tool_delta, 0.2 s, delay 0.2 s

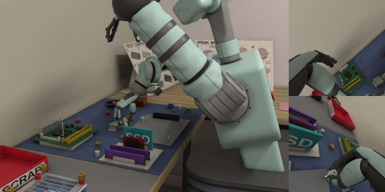R -68 398 1036, 0 100 -1, -92 0 -38, 8, tips 13 28 105, 20 49 106, 6 48 105. L -70 106 1078, 0 100 0, 96 0 -29, 81, tips 13 10 103, 18 -89 104, 3 -90 105. Base. Camera 449, 0 27 96, 100 0 0

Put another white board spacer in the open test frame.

R500499502500500500492t501504499i499497499m500499499 L500500500500500500500 B500500500
